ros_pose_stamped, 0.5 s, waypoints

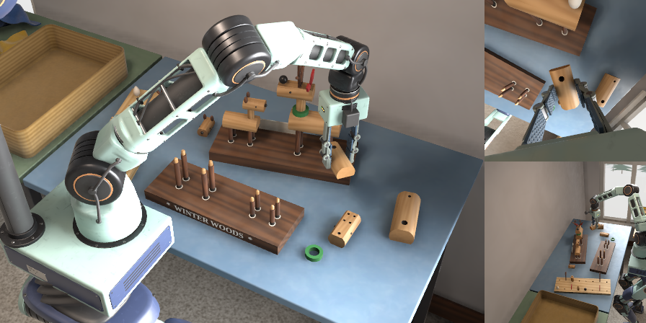R 486 -304 163, 1 -1 -100, 74 -67 1, 44. Base. Camera -602 -708 1208, 63 38 -68, 51 -86 -2
pose: {position: {x: 0.4857, y: -0.3042, z: 0.1631}, orientation: {x: 0.914, y: 0.405, z: 0.001, w: 0.005}}
gripper: {position: 0.0442}
base: {forward: 0.0000, left: 0.0000, turn_left: 0.000}

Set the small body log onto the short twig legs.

pose: {position: {x: 0.3686, y: -0.2108, z: 0.1727}, orientation: {x: 0.774, y: 0.634, z: -0.004, w: 0.000}}
gripper: {position: 0.0345}
base: {forward: -0.0001, left: 0.0001, turn_left: 0.000}
